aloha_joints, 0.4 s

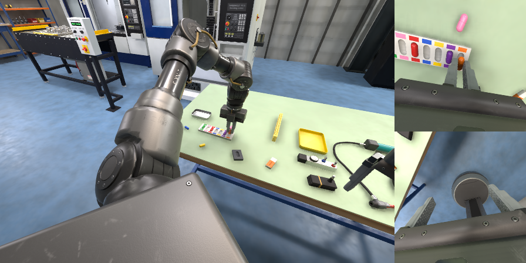R joints 147 -13 -131 94 -27 51 -153, 454 52 236, 0 0 -100, 0 -100 0, 110. L joints -52 128 20 86 -53 25 157, 498 567 42, 0 0 -100, 62 -79 0, 12. Torso joints 621. Camera 87 78 528, 33 71 -62, 90 -43 0
[-0.899, 2.242, 0.344, 1.505, -0.926, 0.439, 2.732, 0.11, 2.564, -0.235, -2.290, 1.636, -0.469, 0.896, -2.678, 1.00, 0.621]

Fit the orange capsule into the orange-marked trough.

[-0.932, 2.236, 0.350, 1.504, -0.902, 0.420, 2.737, 0.09, 2.565, -0.234, -2.289, 1.637, -0.469, 0.895, -2.677, 1.00, 0.621]
